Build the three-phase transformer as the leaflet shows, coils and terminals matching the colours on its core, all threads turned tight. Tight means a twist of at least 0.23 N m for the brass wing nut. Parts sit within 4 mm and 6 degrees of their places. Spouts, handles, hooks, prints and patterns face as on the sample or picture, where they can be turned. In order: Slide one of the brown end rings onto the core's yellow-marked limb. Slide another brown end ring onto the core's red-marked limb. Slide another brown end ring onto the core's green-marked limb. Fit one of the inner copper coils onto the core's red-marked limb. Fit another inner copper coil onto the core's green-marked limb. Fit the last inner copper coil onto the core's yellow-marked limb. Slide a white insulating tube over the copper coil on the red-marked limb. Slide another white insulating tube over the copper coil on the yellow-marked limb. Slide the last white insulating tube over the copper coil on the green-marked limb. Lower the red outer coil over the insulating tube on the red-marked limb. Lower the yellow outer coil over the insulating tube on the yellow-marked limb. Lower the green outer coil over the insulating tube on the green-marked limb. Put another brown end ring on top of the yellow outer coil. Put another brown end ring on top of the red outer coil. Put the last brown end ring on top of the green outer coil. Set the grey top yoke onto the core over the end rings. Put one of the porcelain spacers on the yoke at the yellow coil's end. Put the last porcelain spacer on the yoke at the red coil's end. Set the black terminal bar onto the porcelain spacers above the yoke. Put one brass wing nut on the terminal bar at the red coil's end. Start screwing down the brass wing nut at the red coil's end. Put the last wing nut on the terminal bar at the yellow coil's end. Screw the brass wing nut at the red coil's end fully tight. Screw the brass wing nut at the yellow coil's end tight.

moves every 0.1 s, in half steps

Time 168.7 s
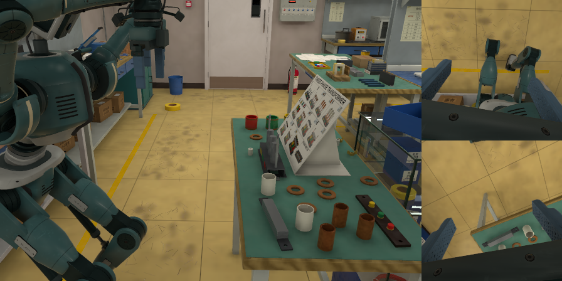C521 R461544466500600500524500597110e404503419 L453546542500600500476500403110e434508612

hold
B503499502
B510498507
B520496515
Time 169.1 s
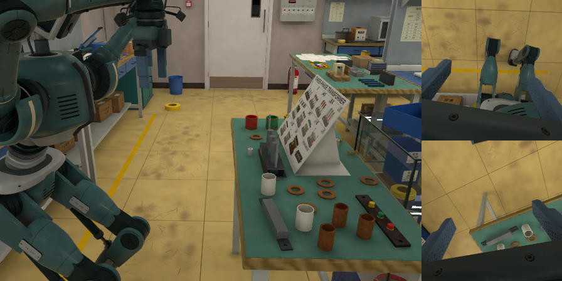C521 R464544466500600500523500597110e407503418 L455545542500600500477500403110e435508612

B530493522
B539491528
B547490534
B554490539
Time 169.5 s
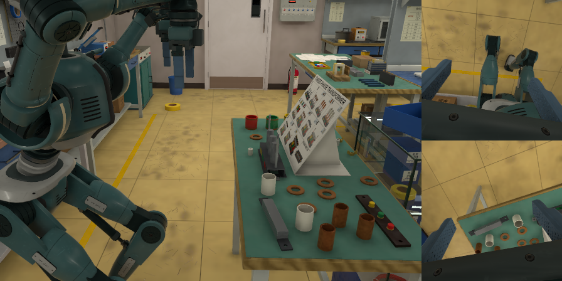C521 R485544467500600500514500599110e430503414 L469545542500600500487500401110e442508610

B559489543
B563488546
B566487547
B566487547
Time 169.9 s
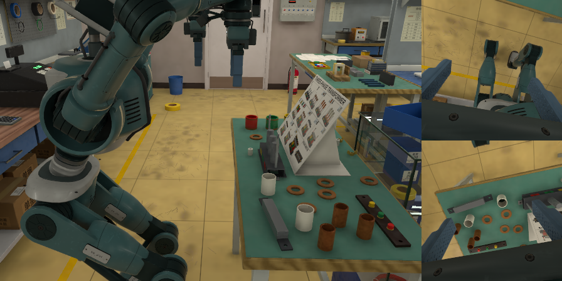C521 R517544472500600500500500600110e468503413 L491546545500600500501500400110e454508608

B565487548
B562488546
B558489543
B553490538
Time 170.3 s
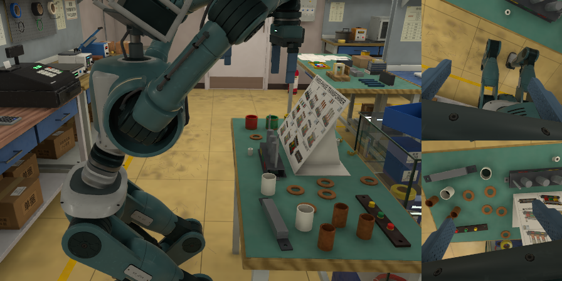C521 R547544482500600500486500599110e508503416 L511546550500600500514500401110e466508607

B546491533
B538492528
B529494522
B520495515
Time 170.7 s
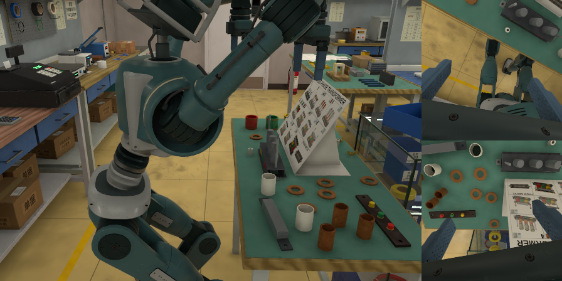C521 R564544489500600500478500598110e532503422 L522546554500600500522500402110e473508608

B510497507
hold
hold
hold
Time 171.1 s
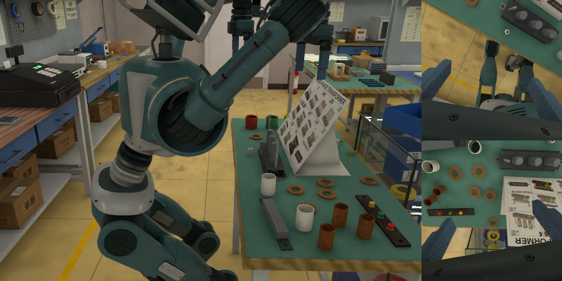C521 R565544490500600500478500597110e536503422 L523546555500600500523500403110e475508608

hold
hold
hold
R513498498500502500500 L502506504500504500500
R529496493500504497500 L505512507500510500463
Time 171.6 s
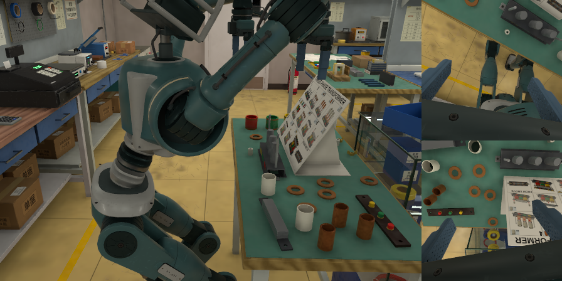C521 R566544490500600500478500598110e536503422 L523546555500600500522500402110e475509608

R553492490501510496500 L510524513500520500500
R575488486502516494500 L512534520500530500500
R598488481501524493500e516508527 L516548527500540500500
R608488479499532492500e519508540 L520556533500548500500
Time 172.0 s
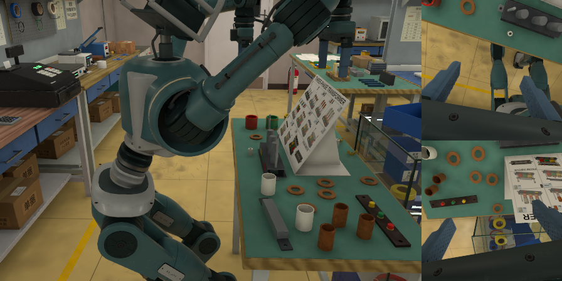C521 R582542487504600501490500600110e539505426 L526553559500600500500500400082e477514612

R605490482499540492500e522512548 L523562538500554500500
R597496485498548493500e523516556 L523566538500556500500
R580502489498554493500e520516557 L523568538500558500500
R561508494498558496500e517518551 L524566539500558500500
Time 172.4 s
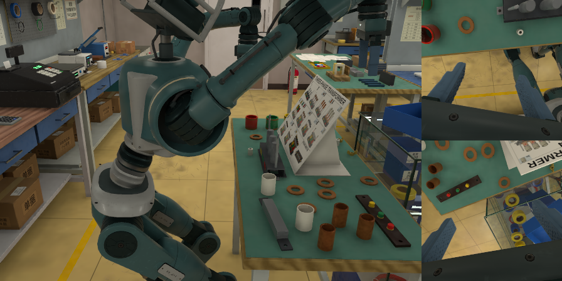C521 R602540483508600498525500597110e544508437 L531568567500600500459500409073e478524618

R542512497500562497500 L524566539500558500500
R527518502498562499500 L524566539501558498500
R515520505500562500500 L523566538501558498500e498534514
R506520508500560500500 L523566538500558500500e498530512
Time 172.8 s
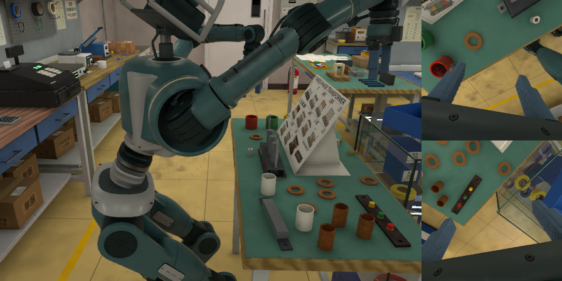C521 R609544483507600493566501575110e547512446 L536582576500600500424500435073e479533622

R501520508500560500500 L523566538500558500500e498532512
R497522510502560501500 L523566538500556500500e502532510
R495522509503562500500 L521564537500556500500e501528508
R497522510503562500500 L520560535501552498500
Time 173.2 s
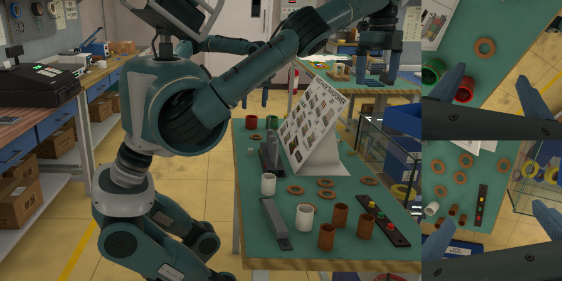C521 R609549485503600492593500537110e548513448 L541597584499600499404499473073e479540624

R498520509503560500500 L517550530501544498500
R501520508503560500500 L515538523500534500500
R502520504503562500500 L511526515500524500500
R503520505503562500500 L506516508500514500500
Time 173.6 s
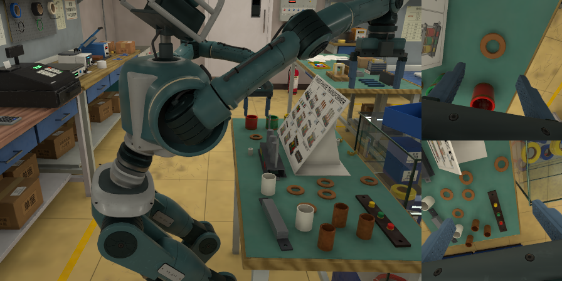C521 R609553487499600494600500491110e549515449 L544606589499600500400499500073e480544625

R507520501503562500500 L502508504
R510520498503560500500e512516492
R514520493504560498500e514518483
R518522489503562497500
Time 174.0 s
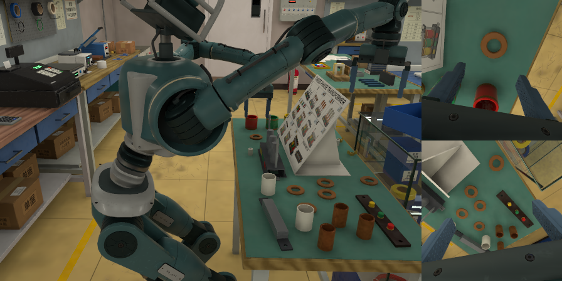C521 R611557487498600497585500448110e551518448 L544607590499600500400499502073e480544625

R517522486503562497500
R517520486501560498500
R513520488500560500500e508514491
R509522492500560500500
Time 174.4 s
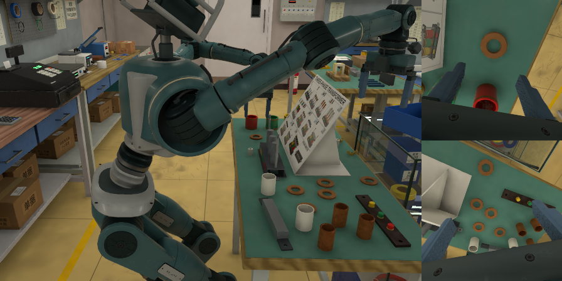C521 R614562484498600499552500415110e553521446 L544607590499600500400499502073e480544625

R504522495499560502500
R500520500499562504500
R495518506499562504500e508514497
R494518508499560504500e507512495
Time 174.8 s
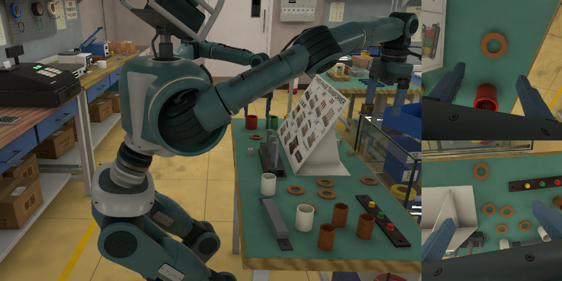C521 R614567484495600500508500400110e554523445 L544607590499600500400499502073e480544625

R491518508500560506500
R490516512502562507500
R488516514502562507500
R488518514503560508500e505506485
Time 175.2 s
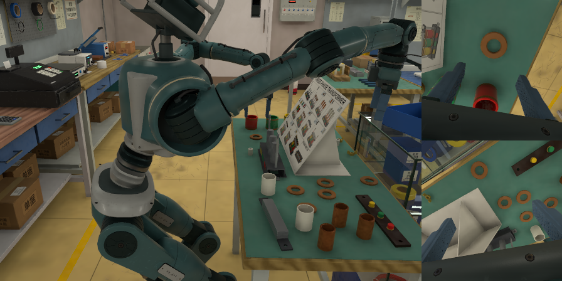C521 R612571486491599504462500407110e555524444 L544607590499600500400499502073e480544625

R488516514505560507500e505506478
R487518515505562507500e503500479
R486518520505562507500
R486516520506560505500
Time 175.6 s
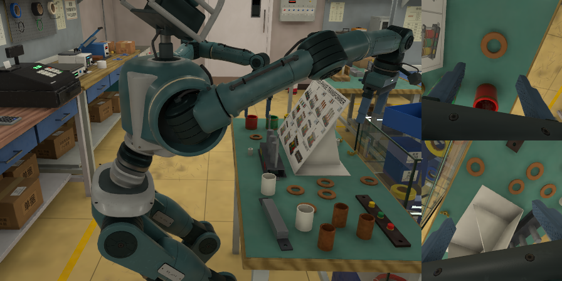C521 R609575490489599512425500434110e555524439 L544607590499600500400499502073e480544625

R487514518507560504500e499498467
R489514517507558504500e499500467
R491514516507552504500
R493512515506542502500
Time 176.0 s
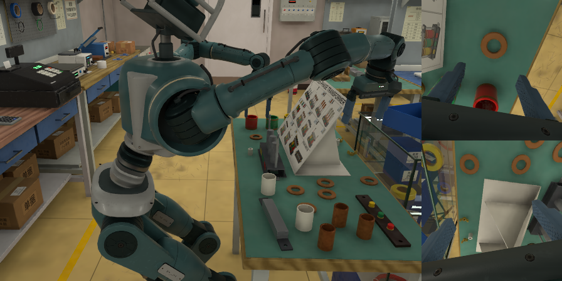C521 R607578494494598521404500472110e554523433 L544607590499600500400499502073e480544625

R495508509504530501500
R496504505503518500500
R499502502502508501500
hold
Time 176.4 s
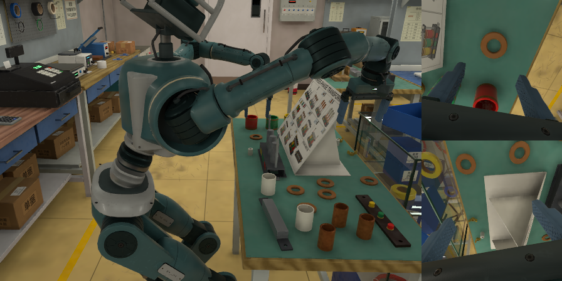C521 R606579495497597524401500487110e553522431 L544607590499600500400499502073e480544625

R500500500
hold
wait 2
L500508497
L501516493
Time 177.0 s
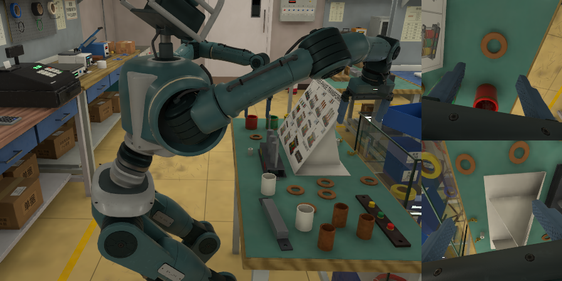C521 R606579495497597524401500487110e553522431 L544607590499600500400499502073e480544625

L500532487500502500500
L499548483
L498558480
L498558480500500497500e517510496
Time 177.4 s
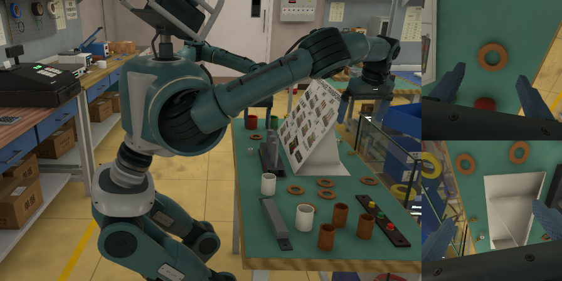C521 R606579495497597524401500487110e553522431 L544617586499600500400499503073e483547624

L499550486
L498538493
L498526496
L500514500
